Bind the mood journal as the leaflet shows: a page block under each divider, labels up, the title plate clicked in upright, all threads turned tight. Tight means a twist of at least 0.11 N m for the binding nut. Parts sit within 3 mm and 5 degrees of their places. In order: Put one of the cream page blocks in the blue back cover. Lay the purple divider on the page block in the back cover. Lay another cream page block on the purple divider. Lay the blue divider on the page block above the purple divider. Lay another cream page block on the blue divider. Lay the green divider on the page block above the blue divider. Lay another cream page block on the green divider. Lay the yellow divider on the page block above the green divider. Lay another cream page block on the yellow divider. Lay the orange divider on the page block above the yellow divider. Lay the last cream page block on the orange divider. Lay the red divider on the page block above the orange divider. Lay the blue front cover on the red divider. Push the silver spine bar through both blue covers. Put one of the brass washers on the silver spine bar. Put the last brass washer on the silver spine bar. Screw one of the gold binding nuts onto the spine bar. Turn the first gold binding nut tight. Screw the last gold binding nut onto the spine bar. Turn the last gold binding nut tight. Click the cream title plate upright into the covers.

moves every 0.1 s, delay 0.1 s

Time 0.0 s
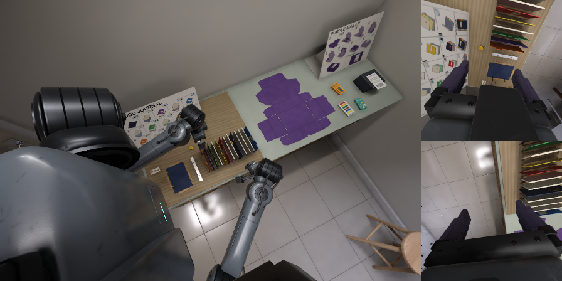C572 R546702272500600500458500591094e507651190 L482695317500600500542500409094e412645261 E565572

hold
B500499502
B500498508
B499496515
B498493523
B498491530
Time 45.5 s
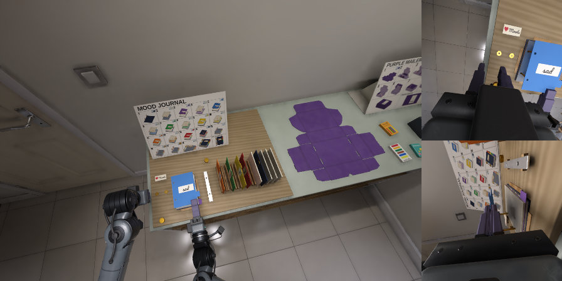C562 R486702288478507597506600494000e559654204 L434690288495597525598500522030e435651186 E500562

hold
R500505501500501499500
R501510502
R500513501
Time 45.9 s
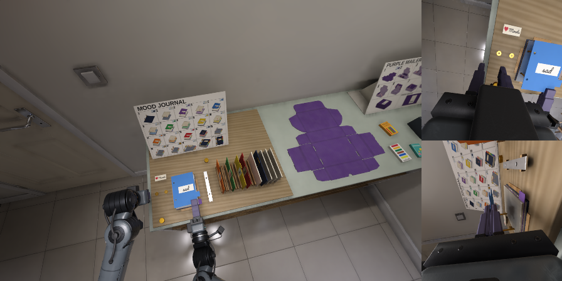C562 R486703288478507597507600494000e557654204 L434690288495597525598500522030e435651186 E500562

R500514500
R500514500
R500513501
R500508500
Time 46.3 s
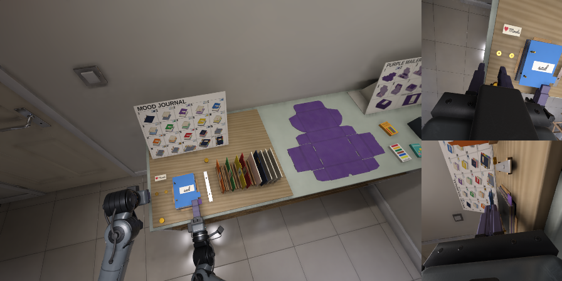C562 R486709288478507597507600494000e552653205 L434690288495597525598500522030e435651186 E500562

hold
hold
hold
R500500500500500500513
hold
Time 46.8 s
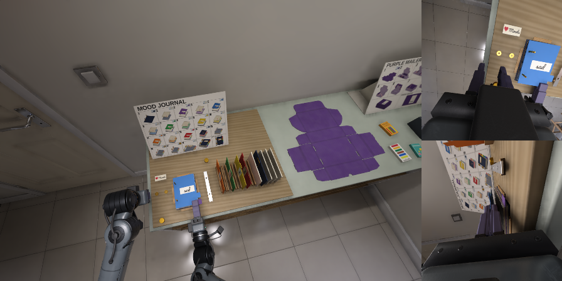C562 R486711288478508597507600494000e550652205 L434690288495597525598500522030e435651186 E500562

hold
hold
hold
hold
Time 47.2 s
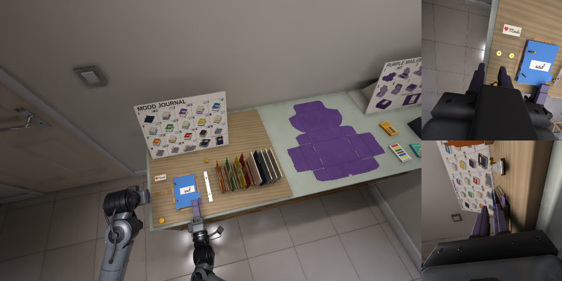C562 R486711288479508597507600494013e550652205 L434690288495597525598500522030e435651186 E500562

R500500499
R502499493
R504498486
R510496483502500498500
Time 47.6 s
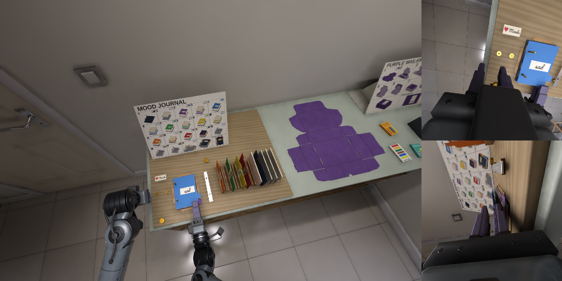C562 R486711286479508597507600494013e551653204 L434690288495597525598500522030e435651186 E500562

R516493486505500495500
R524490494507499490500
R530489502508499486500
R532491507507499484500e533501502
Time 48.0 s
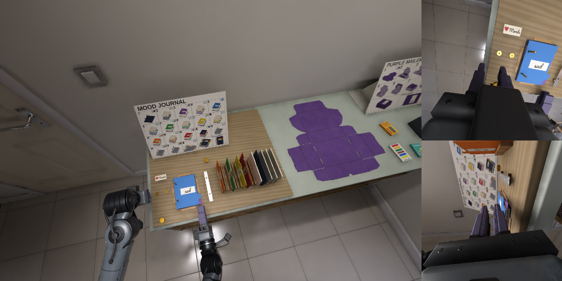C562 R497707282478502598521598503013e563654201 L434690288495597525598500522030e435651186 E500562

R531494508505500483500e532500502
R530495508504500483500
R530495508504500483500
R530496508504500483500
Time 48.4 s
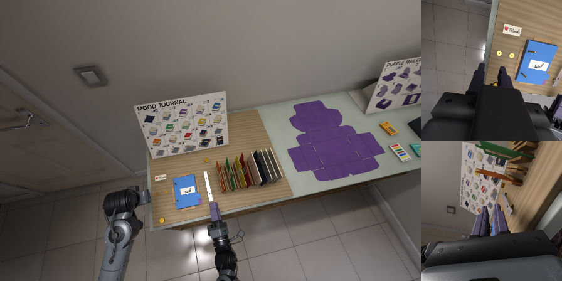C562 R508705285478501598543590509013e574653203 L434690288495597525598500522030e435651186 E500562

R530496508504500483500
R530495508504500483500
R529495508504500483500
R529496508504500483500e524493500
